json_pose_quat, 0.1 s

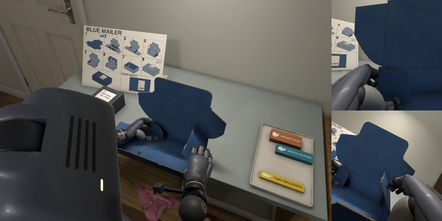R 452 -83 892, 58 25 -78, 80 0 60, 90, tips 14 -6 124, 21 98 125, 4 99 126, -13 99 122, -28 99 105. L 587 113 816, 39 -75 -54, -87 -11 -48, 34, tips 26 -26 123, 20 -76 125, 4 -72 126, -12 -71 122, -26 -73 109. Base. Camera -27 -184 1601, 67 28 -69, 40 -92 1
{"right": {"position": [0.452, -0.083, 0.892], "rotation": [0.136, 0.639, 0.693, 0.304], "gripper": 0.090, "thumb": [0.014, -0.006, 0.124], "index": [0.021, 0.098, 0.125], "middle": [0.004, 0.099, 0.126], "ring": [-0.013, 0.099, 0.122], "little": [-0.028, 0.099, 0.105]}, "left": {"position": [0.587, 0.113, 0.816], "rotation": [0.114, 0.581, -0.658, 0.466], "gripper": 0.034, "thumb": [0.026, -0.026, 0.123], "index": [0.020, -0.076, 0.125], "middle": [0.004, -0.072, 0.126], "ring": [-0.012, -0.071, 0.122], "little": [-0.026, -0.073, 0.109]}, "base": [0.000, 0.000, 0.000]}

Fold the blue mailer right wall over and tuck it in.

{"right": {"position": [0.470, -0.075, 0.888], "rotation": [0.112, 0.617, 0.741, 0.240], "gripper": 0.088, "thumb": [0.015, -0.005, 0.124], "index": [0.023, 0.098, 0.125], "middle": [0.004, 0.099, 0.125]}, "left": {"position": [0.586, 0.112, 0.803], "rotation": [0.112, 0.584, -0.661, 0.458], "gripper": 0.041, "thumb": [0.015, -0.018, 0.124], "index": [0.021, -0.075, 0.125], "ring": [-0.013, -0.069, 0.122], "little": [-0.028, -0.072, 0.109]}}
